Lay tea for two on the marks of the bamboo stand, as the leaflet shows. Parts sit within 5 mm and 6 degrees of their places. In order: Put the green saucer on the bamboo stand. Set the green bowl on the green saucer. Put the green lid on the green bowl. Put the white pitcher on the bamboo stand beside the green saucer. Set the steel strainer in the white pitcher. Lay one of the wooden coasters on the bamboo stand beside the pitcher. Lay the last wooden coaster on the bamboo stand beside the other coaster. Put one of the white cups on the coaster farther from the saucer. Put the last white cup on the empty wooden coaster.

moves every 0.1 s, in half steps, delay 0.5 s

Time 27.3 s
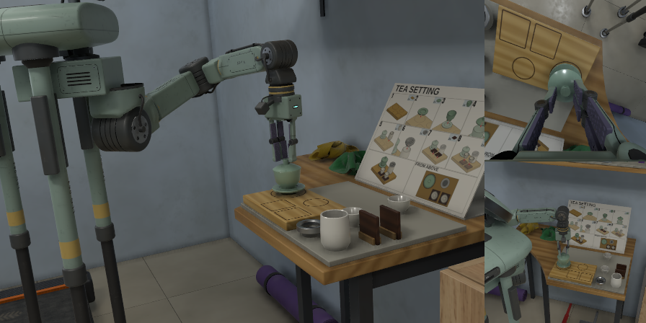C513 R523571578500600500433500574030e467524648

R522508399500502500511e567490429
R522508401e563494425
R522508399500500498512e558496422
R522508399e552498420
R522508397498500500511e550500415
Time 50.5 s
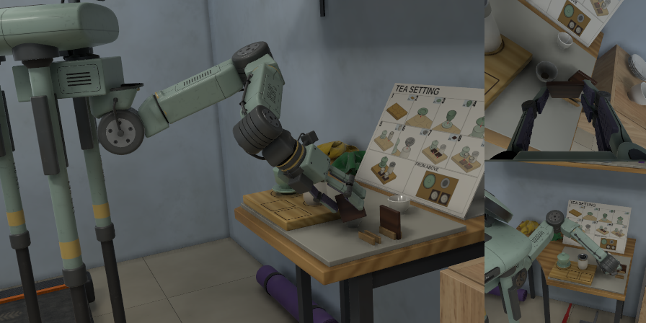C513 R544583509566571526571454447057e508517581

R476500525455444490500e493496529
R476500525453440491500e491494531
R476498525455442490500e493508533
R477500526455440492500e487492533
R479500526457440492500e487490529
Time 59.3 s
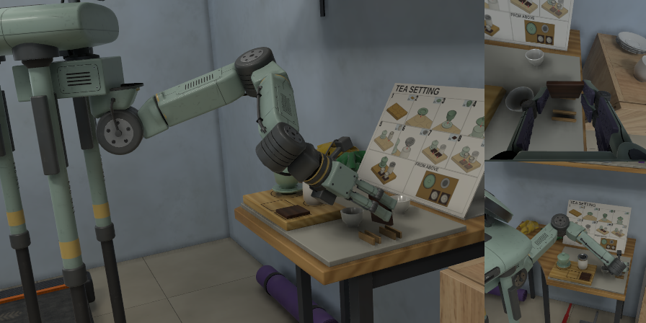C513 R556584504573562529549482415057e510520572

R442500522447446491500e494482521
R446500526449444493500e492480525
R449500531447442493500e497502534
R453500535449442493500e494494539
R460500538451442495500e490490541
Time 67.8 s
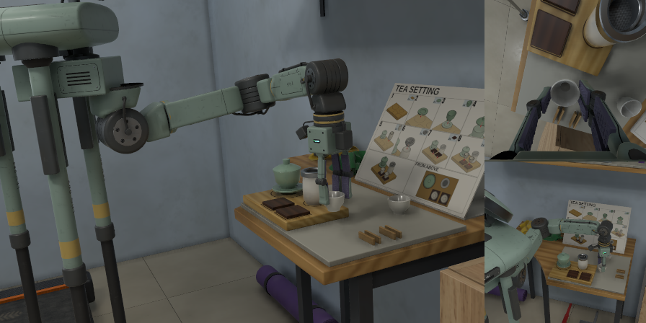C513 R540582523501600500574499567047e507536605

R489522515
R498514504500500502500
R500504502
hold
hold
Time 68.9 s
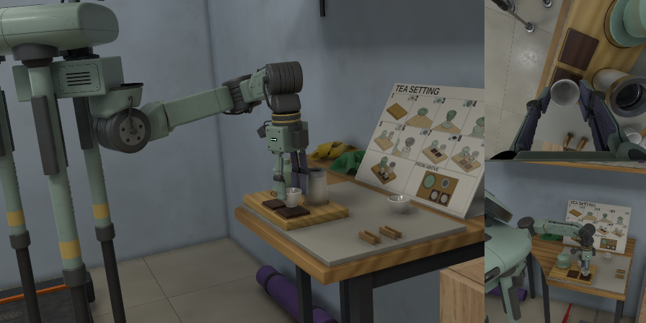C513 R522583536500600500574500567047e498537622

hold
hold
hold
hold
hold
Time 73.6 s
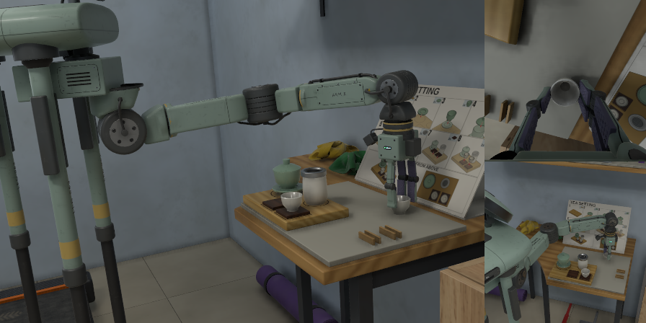C513 R582593538500600500574500567048e511541593

R500486500
R500468500
R498440498e497464494
R496418498e497452490
R492400497e497450486
R487394495e492444485
R479392494
R471392491
R460396486
R446404483e484450502
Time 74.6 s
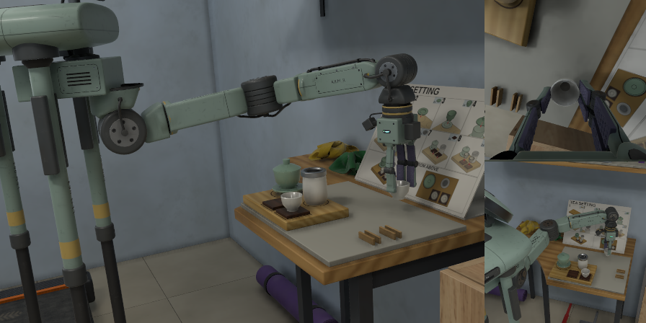C513 R582579537500600500574500567048e511532591

R428426485500500502500e480456522
R410444487
R399470494
R390488503e477496567
R387498519e473498573
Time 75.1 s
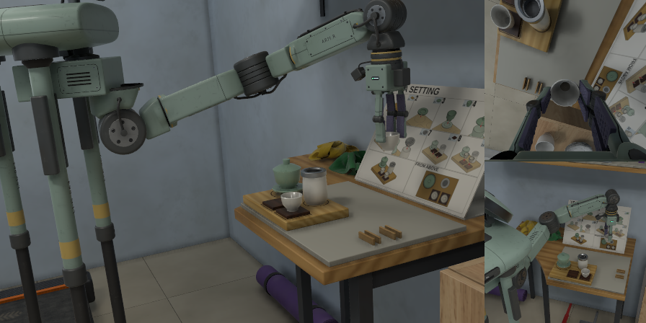C513 R574550535501600500574499567048e507518589

R393500531e469502573
R400508542e464504578
R405520552e446490584
R417542557e444498584
R431566555e454526579
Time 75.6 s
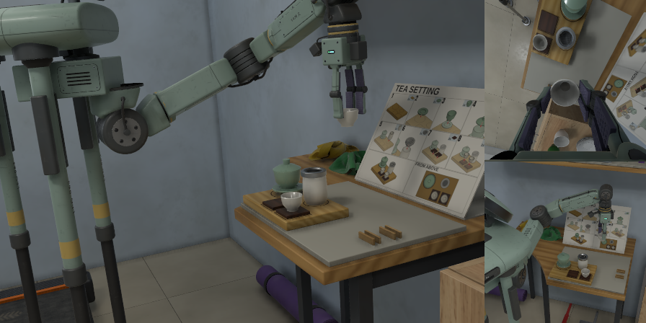C513 R551540533501600500574499567048e502514601

R450588545e468546566
R463602536e477556553
R474608525e484558542
R485604516e491554529
R493592509e494544521
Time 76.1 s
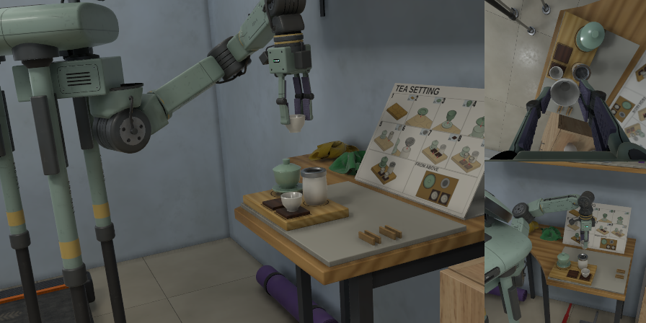C513 R523546546501600500574499567048e488514627

R494576505
R496552502
R498534502
R500516502
R500504500
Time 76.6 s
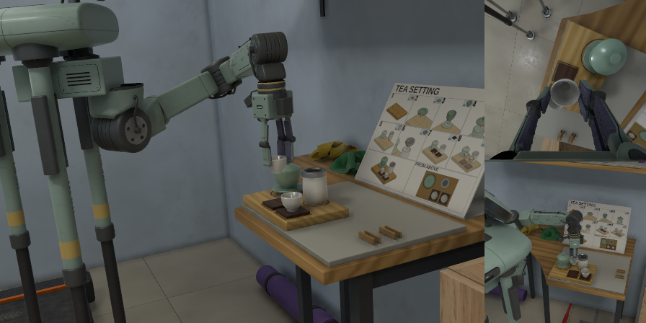C513 R515570553500600500574500567048e485526636

hold
hold
R502504500
R502510500
R500512500
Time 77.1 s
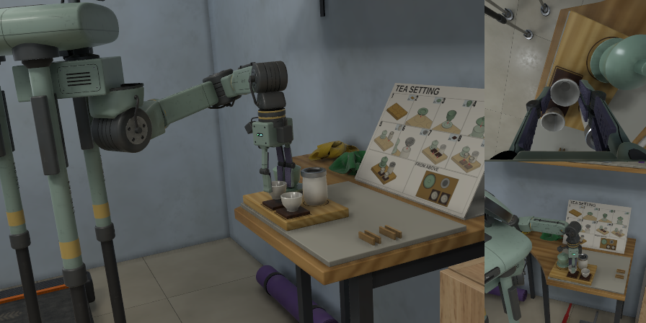C513 R515584554500600500574500567048e484533638

R500508500
R500504500
R500502500500500500512
hold
hold
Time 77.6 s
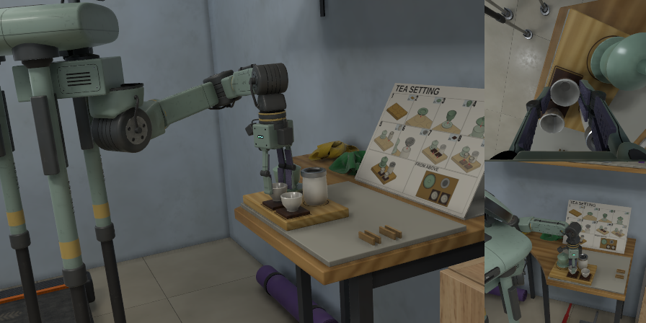C513 R515585554500600500574500567048e484534638

hold
hold
hold
R500488500
R500476500500500500506
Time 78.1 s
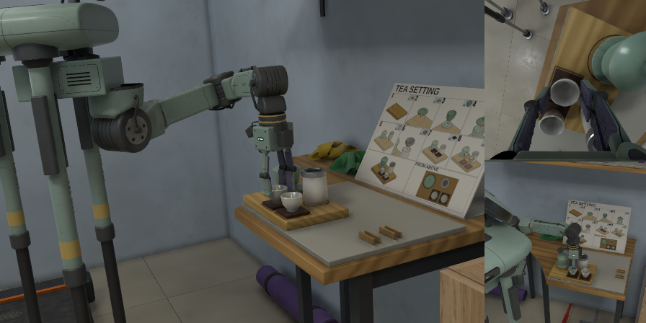C513 R515586553500600500574500567056e484534638

R500458500
R500446500500500500518
R498444500e497468494
R496450498500500500519e495466494
R494454499
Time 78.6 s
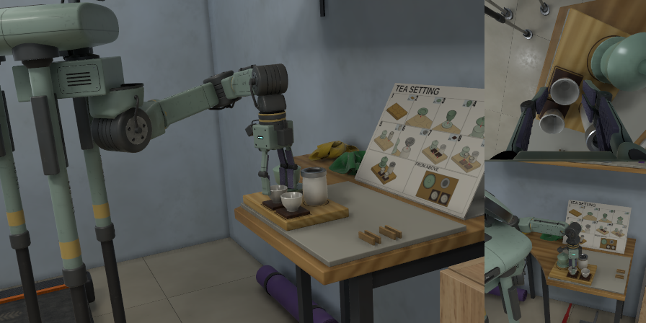C513 R515584554500600500574500567060e484534638

R492458497500500502519
R489460495
R485462493500500500513
R481468492
R479476490500500500506
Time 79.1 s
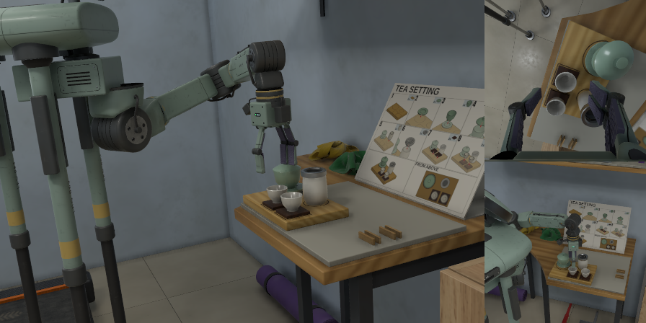C513 R514571553500600500574500567085e484527637

R483482492
R485486495
R492492499
hold
hold
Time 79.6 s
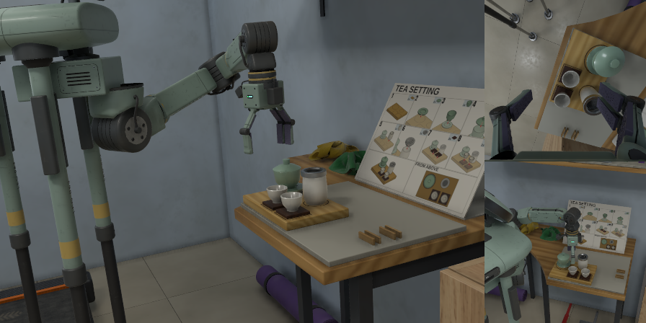C513 R510561552500600500574500567108e483522635

hold
hold
hold
hold
hold
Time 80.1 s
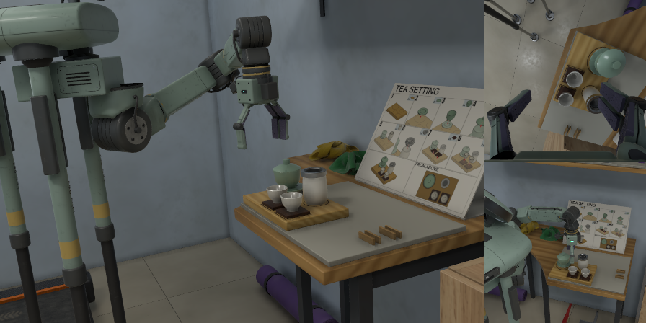C513 R508558551500600500574500567110e483520635

hold
hold
hold
hold
hold
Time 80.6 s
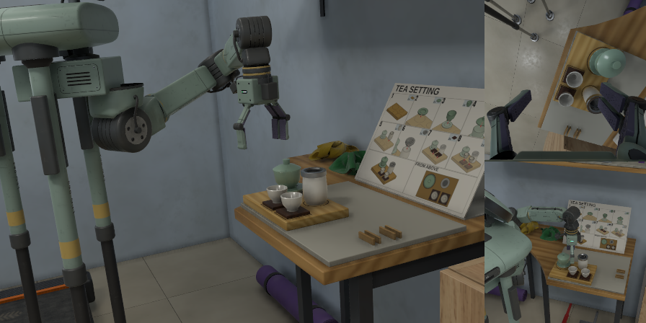C513 R508558551500600500574500567110e483520635

done
